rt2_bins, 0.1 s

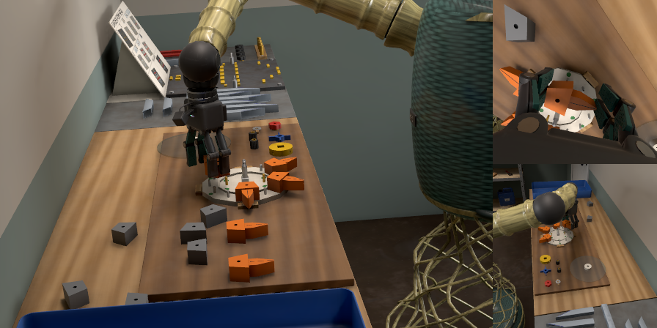R 674 111 92, 0 1 -100, 54 -84 -1, 80. Camera 558 1701 704, 2 -93 -36, -100 0 -6

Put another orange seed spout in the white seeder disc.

0 132 115 125 128 128 154 95
